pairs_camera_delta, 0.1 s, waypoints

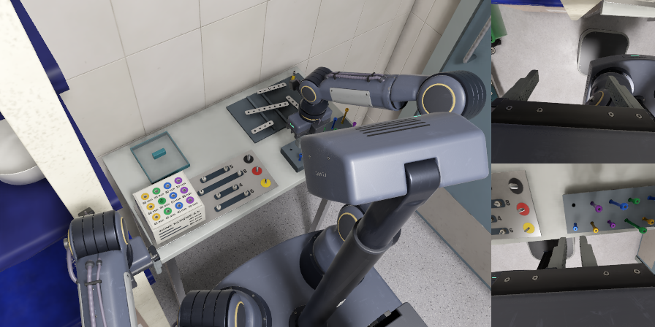R 161 -63 1189, -4 54 84, 85 -43 32, 20. L -226 229 819, -4 54 84, 85 -42 31, 110. Base. Camera 1944, 4 -54 -84

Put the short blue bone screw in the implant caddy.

R: position x=+5 y=+1 z=+7 rotation rx=-0.3 ry=+0.3 rz=-0.4 | L: position x=+0 y=+0 z=+0 | base forward=+1 left=-1 turn_left=+0.0
